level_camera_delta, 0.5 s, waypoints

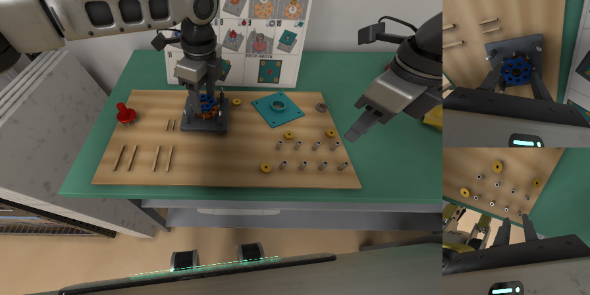R 255 264 216, 0 100 0, 82 0 58, 26. L -44 320 364, -1 100 0, 44 1 90, 61. Base. Head -6 56. Camera 391, 0 83 56, 100 0 0

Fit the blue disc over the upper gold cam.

R500500500500500500500 L500509500500500501490 B500500500
